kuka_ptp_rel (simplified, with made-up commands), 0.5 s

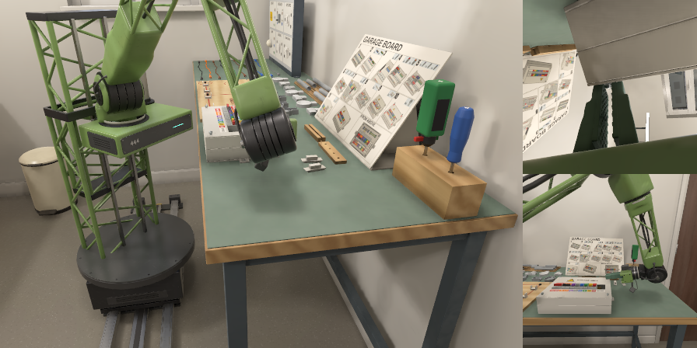R joints 18 47 104 42 97 -160, 709 -40 79, -46 85 -25, -88 -48 0, 7. Torso joints 558. Base. Camera 1152 -794 377, -48 76 -45, 84 54 0

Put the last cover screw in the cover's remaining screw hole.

PTP_REL {A1 -0.09, A2 -0.13, A3 0.19, A4 -0.39, A5 -0.99, A6 0.06}
GRIP(0.0)
